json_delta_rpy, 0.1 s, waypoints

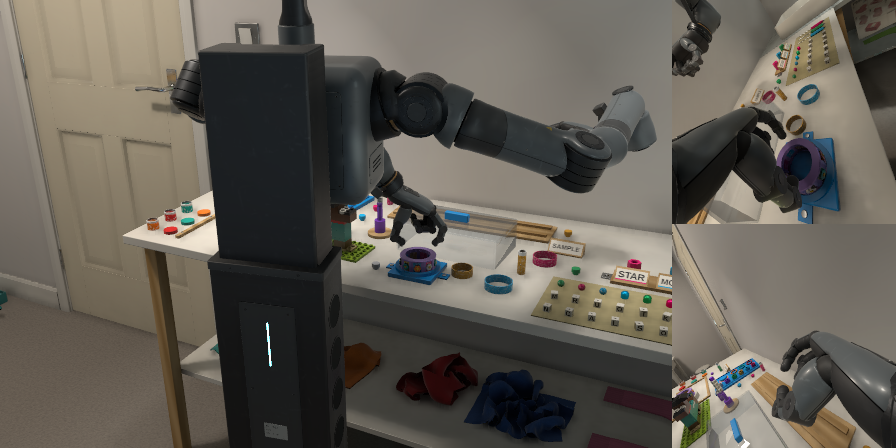R 498 -414 235, -16 84 -52, 95 28 15, 10, tips 17 28 108, 26 65 109, 6 44 75, -13 40 66. L 280 -177 72, 1 0 -100, -35 94 0, 37, tips 17 -11 114, 27 -83 116, 6 -44 75, -13 -40 66. Base. Camera -1179 -463 725, 88 29 -38, 30 -95 -3

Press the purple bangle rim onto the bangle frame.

{"right": {"position": {"x": -0.6, "y": -1.1, "z": 0.2}, "rotation": {"roll": -0.7, "pitch": 0.3, "yaw": 0.4}, "grip": 0.12, "thumb": {"thumb_x": 0.1, "thumb_y": 0.1, "thumb_z": 0.0}, "index": {"index_x": -0.3, "index_y": -0.4, "index_z": -0.1}, "middle": {"middle_x": 0.0, "middle_y": -0.2, "middle_z": -0.2}, "ring": {"ring_x": -0.1, "ring_y": 0.0, "ring_z": -0.1}}, "left": {"position": {"x": 0.6, "y": -0.4, "z": 28.4}, "rotation": {"roll": -0.1, "pitch": -0.2, "yaw": 0.1}, "grip": 0.39, "thumb": {"thumb_x": 0.4, "thumb_y": 0.4, "thumb_z": 0.0}, "index": {"index_x": 0.0, "index_y": 0.7, "index_z": 0.0}, "middle": {"middle_x": 0.0, "middle_y": 0.0, "middle_z": 0.1}, "ring": {"ring_x": -0.2, "ring_y": -0.4, "ring_z": -0.3}}, "base": {"forward": 0.1, "left": 0.0, "turn_left": 0.0}}
